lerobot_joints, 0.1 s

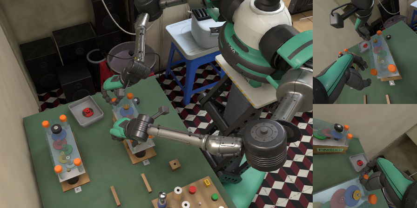R joints 67 40 -82 106 33 -99 110, 496 -160 142, 3 2 -100, 70 -72 1, 6, tips 22 40 121, 23 56 123, 8 67 125, -10 43 56, -22 42 51. L joints 94 37 -108 89 111 -39 -32, 509 44 167, -2 0 -100, -31 95 1, 34, tips 15 -22 125, 24 -71 125, 6 -71 126, -10 -40 66, -22 -40 59. Torso joints 327. Base. Camera 664 626 1085, -26 -58 -77, -91 41 0
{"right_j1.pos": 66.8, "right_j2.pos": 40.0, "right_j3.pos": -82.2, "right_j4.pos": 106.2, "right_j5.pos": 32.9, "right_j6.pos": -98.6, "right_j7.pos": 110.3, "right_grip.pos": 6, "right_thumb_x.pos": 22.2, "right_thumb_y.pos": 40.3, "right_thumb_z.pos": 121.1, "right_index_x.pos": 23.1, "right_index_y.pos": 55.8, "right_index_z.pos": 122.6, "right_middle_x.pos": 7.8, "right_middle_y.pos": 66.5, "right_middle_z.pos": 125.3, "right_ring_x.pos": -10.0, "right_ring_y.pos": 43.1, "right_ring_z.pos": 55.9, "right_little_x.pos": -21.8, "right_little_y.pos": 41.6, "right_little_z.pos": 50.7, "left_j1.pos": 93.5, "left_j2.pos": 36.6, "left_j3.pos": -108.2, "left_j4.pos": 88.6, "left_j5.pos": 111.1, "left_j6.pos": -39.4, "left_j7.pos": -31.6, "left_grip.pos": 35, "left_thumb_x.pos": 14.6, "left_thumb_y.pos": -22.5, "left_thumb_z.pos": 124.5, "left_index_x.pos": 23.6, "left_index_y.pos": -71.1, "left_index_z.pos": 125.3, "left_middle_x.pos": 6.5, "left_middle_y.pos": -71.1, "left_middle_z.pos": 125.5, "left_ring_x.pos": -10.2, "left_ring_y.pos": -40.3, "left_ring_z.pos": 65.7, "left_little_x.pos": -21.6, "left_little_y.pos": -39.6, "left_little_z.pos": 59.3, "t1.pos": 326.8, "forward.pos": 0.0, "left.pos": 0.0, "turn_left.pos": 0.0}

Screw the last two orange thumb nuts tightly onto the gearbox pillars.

{"right_j1.pos": 66.3, "right_j2.pos": 38.0, "right_j3.pos": -81.0, "right_j4.pos": 104.5, "right_j5.pos": 34.3, "right_j6.pos": -104.5, "right_j7.pos": 115.4, "right_grip.pos": 0, "right_thumb_x.pos": 22.2, "right_thumb_y.pos": 51.4, "right_thumb_z.pos": 117.1, "right_index_x.pos": 22.4, "right_index_y.pos": 53.1, "right_index_z.pos": 122.1, "right_middle_x.pos": 4.8, "right_middle_y.pos": 43.5, "right_middle_z.pos": 115.4, "right_ring_x.pos": -10.2, "right_ring_y.pos": 43.3, "right_ring_z.pos": 55.8, "right_little_x.pos": -21.3, "right_little_y.pos": 41.2, "right_little_z.pos": 51.3, "left_j1.pos": 94.1, "left_j2.pos": 36.9, "left_j3.pos": -108.5, "left_j4.pos": 89.6, "left_j5.pos": 110.6, "left_j6.pos": -39.2, "left_j7.pos": -30.7, "left_grip.pos": 35, "left_thumb_x.pos": 14.7, "left_thumb_y.pos": -22.4, "left_thumb_z.pos": 124.6, "left_index_x.pos": 23.6, "left_index_y.pos": -71.0, "left_index_z.pos": 125.3, "left_middle_x.pos": 6.4, "left_middle_y.pos": -71.2, "left_middle_z.pos": 125.5, "left_ring_x.pos": -10.2, "left_ring_y.pos": -40.2, "left_ring_z.pos": 65.4, "left_little_x.pos": -21.3, "left_little_y.pos": -39.6, "left_little_z.pos": 58.6, "t1.pos": 326.2, "forward.pos": 0.1, "left.pos": 0.0, "turn_left.pos": 0.0}
